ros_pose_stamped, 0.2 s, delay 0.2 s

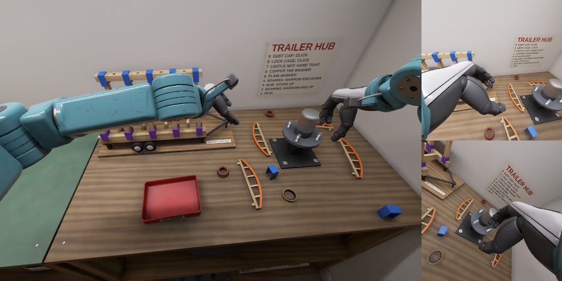R 503 -282 240, 0 0 -100, 100 0 0, 50, tips 15 14 124, 21 79 126, 4 79 125. L 538 -27 253, 22 -64 -74, -95 -31 -1, 58, tips 15 -10 124, 21 -83 126, 4 -84 125. Base. Head 3 46. Camera 130 4 560, 70 4 -72, 5 -100 0
right_pose: {position: {x: 0.5028, y: -0.2817, z: 0.2403}, orientation: {x: 0.709, y: 0.705, z: -0.001, w: 0.002}}
right_gripper: {position: 0.0498}
right_thumb: {thumb_x: 0.0153, thumb_y: 0.0144, thumb_z: 0.1243}
right_index: {index_x: 0.0212, index_y: 0.0792, index_z: 0.1256}
right_middle: {middle_x: 0.0045, middle_y: 0.0793, middle_z: 0.1249}
left_pose: {position: {x: 0.5380, y: -0.0271, z: 0.2527}, orientation: {x: 0.753, y: -0.550, z: 0.296, w: 0.209}}
left_gripper: {position: 0.0582}
left_thumb: {thumb_x: 0.0150, thumb_y: -0.0102, thumb_z: 0.1240}
left_index: {index_x: 0.0213, index_y: -0.0832, index_z: 0.1255}
left_middle: {middle_x: 0.0039, middle_y: -0.0836, middle_z: 0.1249}
base: {forward: 0.0000, left: 0.0000, turn_left: 0.000}
head: {pan: 0.051, tilt: 0.800}

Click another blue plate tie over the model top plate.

right_pose: {position: {x: 0.5026, y: -0.2817, z: 0.2399}, orientation: {x: 0.709, y: 0.706, z: -0.001, w: 0.002}}
right_thumb: {thumb_x: 0.0150, thumb_y: 0.0137, thumb_z: 0.1243}
right_middle: {middle_x: 0.0045, middle_y: 0.0792, middle_z: 0.1249}
left_pose: {position: {x: 0.5143, y: -0.1061, z: 0.1711}, orientation: {x: 0.758, y: -0.534, z: 0.308, w: 0.216}}
left_gripper: {position: 0.0585}
left_thumb: {thumb_x: 0.0151, thumb_y: -0.0099, thumb_z: 0.1241}
left_index: {index_x: 0.0213, index_y: -0.0831, index_z: 0.1248}
left_middle: {middle_x: 0.0039, middle_y: -0.0838, middle_z: 0.1250}
base: {forward: 0.0001, left: -0.0002, turn_left: 0.000}
